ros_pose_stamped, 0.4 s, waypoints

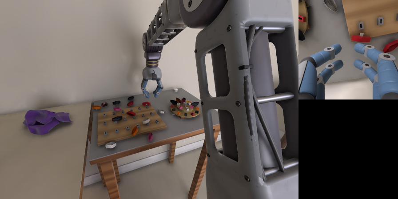R 880 -44 67, 5 -1 -100, 18 98 0, 24, tips 19 -20 146, 18 20 147, -18 19 146, -18 -19 146. Base. Head -19 28. Camera 327 160 344, 83 -29 -47, -33 -94 0
pose: {position: {x: 0.8796, y: -0.0440, z: 0.0669}, orientation: {x: 0.093, y: 0.995, z: -0.003, w: 0.028}}
gripper: {position: 0.0236}
thumb: {thumb_x: 0.0185, thumb_y: -0.0200, thumb_z: 0.1464}
index: {index_x: 0.0184, index_y: 0.0195, index_z: 0.1465}
middle: {middle_x: -0.0184, middle_y: 0.0189, middle_z: 0.1464}
ring: {ring_x: -0.0184, ring_y: -0.0187, ring_z: 0.1463}
base: {forward: 0.0000, left: 0.0000, turn_left: 0.000}
head: {pan: -0.334, tilt: 0.489}

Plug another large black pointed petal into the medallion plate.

pose: {position: {x: 0.9212, y: 0.0625, z: 0.0671}, orientation: {x: 0.454, y: 0.889, z: -0.024, w: 0.055}}
gripper: {position: 0.0233}
thumb: {thumb_x: 0.0185, thumb_y: -0.0196, thumb_z: 0.1462}
index: {index_x: 0.0184, index_y: 0.0194, index_z: 0.1466}
middle: {middle_x: -0.0184, middle_y: 0.0191, middle_z: 0.1464}
ring: {ring_x: -0.0184, ring_y: -0.0189, ring_z: 0.1464}
base: {forward: 0.0000, left: 0.0000, turn_left: 0.001}
